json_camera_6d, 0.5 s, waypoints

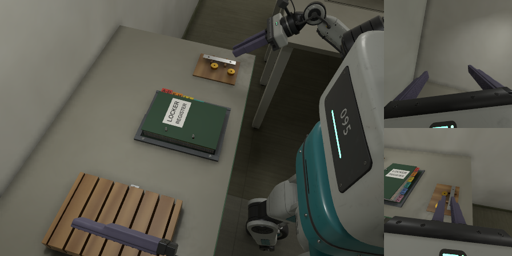R 154 -263 1007, -81 29 51, 15 -73 66, 16. L -164 195 387, -96 -25 16, 27 -95 16, 128. Base. Camera 735, 6 -58 -81
{"right": {"position": [0.154, -0.263, 1.007], "rotation": [-0.568, -0.616, -0.546, 0.153, -0.731, 0.665], "gripper": 0.016}, "left": {"position": [-0.164, 0.195, 0.387], "rotation": [-0.109, -0.197, -0.974, 0.275, -0.948, 0.161], "gripper": 0.128}, "base": [0.000, 0.000, 0.000]}

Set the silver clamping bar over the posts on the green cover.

{"right": {"position": [0.137, -0.266, 1.025], "rotation": [-0.685, -0.562, -0.464, 0.249, -0.779, 0.576], "gripper": 0.016}, "left": {"position": [-0.164, 0.195, 0.387], "rotation": [-0.106, -0.198, -0.974, 0.274, -0.948, 0.163], "gripper": 0.128}, "base": [0.000, 0.000, 0.000]}
